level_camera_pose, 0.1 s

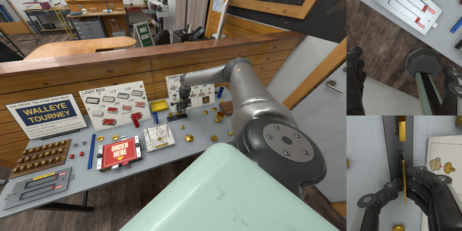R 69 676 632, -3 99 11, -33 -11 94, 0, tips 0 -9 145, 23 8 146, 0 7 146, -23 7 147. L -633 443 32, 0 100 0, 70 0 72, 126, tips 0 76 145, 23 -74 147, 0 -74 147, -23 -74 147. Base. Camera 734, 0 75 66, 100 0 0
R517669408497599511467489594000t500500500i500500500m500500500r500500500 L342611258500600500570500572126t500500500i500500500m500500500r500500500 B500500500

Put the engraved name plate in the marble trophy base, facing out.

R516657405494599510449489585000t500511495i500496498m500495498r500494498
